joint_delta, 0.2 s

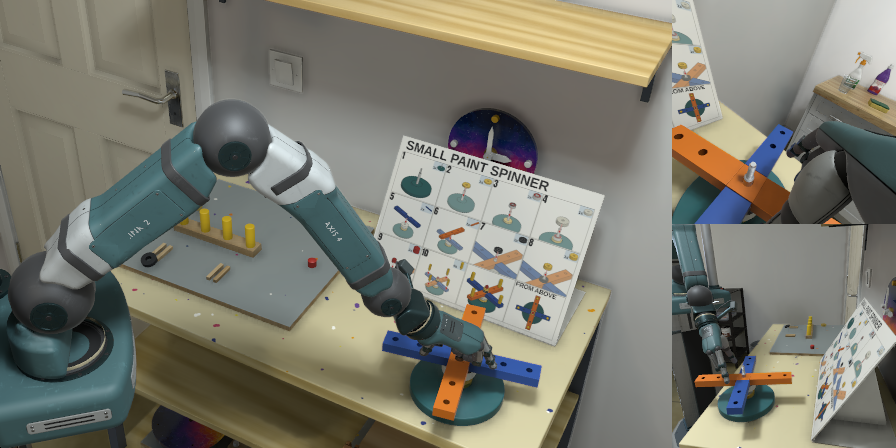R joints 6 43 105 -11 33, 679 -31 117, 20 31 -93, 85 -52 1, 71, tips 15 -11 123, 15 105 124, 6 44 75. Torso joints 741. Camera 171 -995 1135, 23 78 -57, 96 -27 2

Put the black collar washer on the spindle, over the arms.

R489477531492500478t500516499i500487501m500501500
